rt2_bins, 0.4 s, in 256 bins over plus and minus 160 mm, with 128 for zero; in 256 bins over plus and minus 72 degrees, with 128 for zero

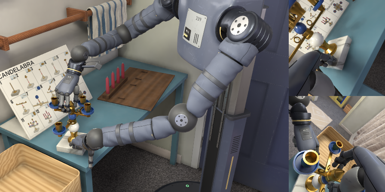R 549 -186 197, 0 0 -100, 75 66 0, 34, tips 15 22 124, 24 71 126, 6 72 125, -10 40 66, -21 39 60. L 533 -66 32, 11 -16 -98, -10 98 -17, 96, tips 15 12 123, 21 -106 124, 4 -106 125, -13 -107 122, -28 -104 102. Base. Camera 735 935 882, -36 -79 -49, -91 40 3

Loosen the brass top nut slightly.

0 128 128 129 127 128 130 207 128 134 128 128 118 127 128 122 128 128 128 128 128 128 128 128 128 128 128 128 128 0 128 128 128 128 128 128 128 128 129 128 128 128 128 128 128 128 128 128
